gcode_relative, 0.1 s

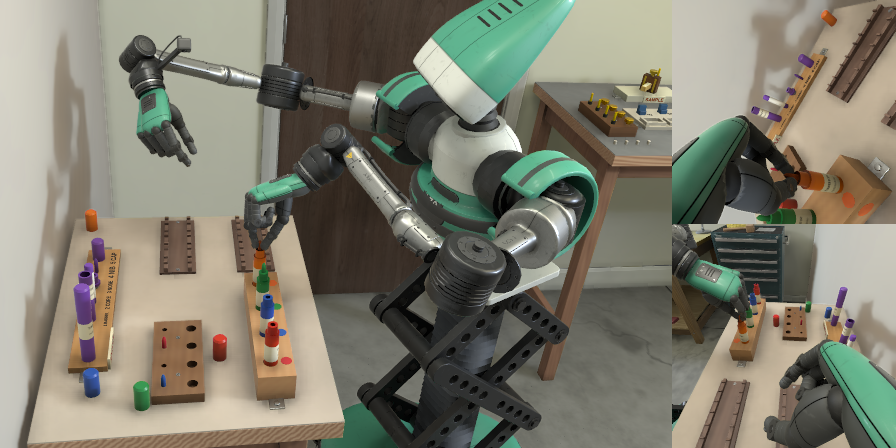R 529 -270 186, -48 31 -82, 53 85 0, 21, tips 15 22 124, 15 72 126, 7 43 74, -10 40 66, -22 39 60. L 488 -11 131, 27 24 -93, -84 52 -11, 0, tips 14 -39 124, 16 -55 126, 6 -43 66, -9 -39 59, -21 -39 53. Base. Camera 956 1001 843, -45 -73 -51, -88 47 9

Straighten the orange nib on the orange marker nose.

T1 G91 G1 X0.0 Y0.0 Z0.0 A0.0 B0.0 C0.0 S20.6
T2 G91 G1 X-0.4 Y0.0 Z-0.1
T2 M100 (thumb) 0.4 -2.5 -1.5
T2 M100 (index) 0.8 2.3 -1.2
T2 M100 (little) -0.2 -0.5 -1.0
